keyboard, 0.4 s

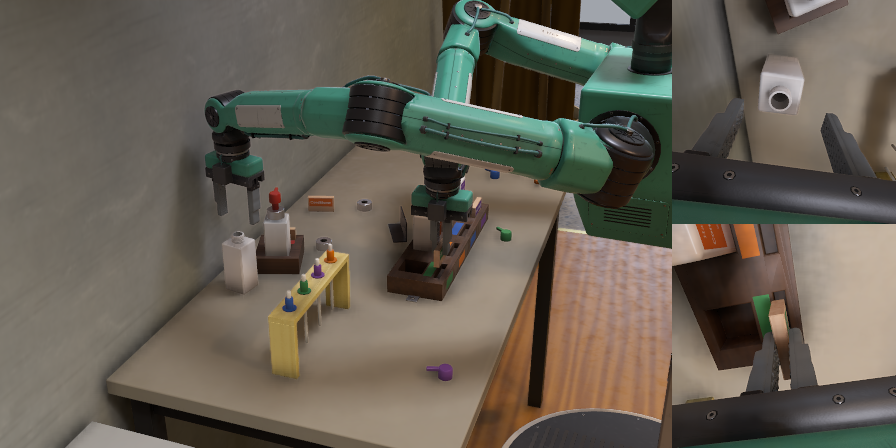R 186 776 1531, 0 100 1, 93 0 -37, 10. L -213 699 1552, 0 100 0, 82 0 -57, 72. Base. Camera 867, -1 43 91, 100 3 0

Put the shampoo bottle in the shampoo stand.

R> f8 w1 x10 L> a5 f9 s3 q1
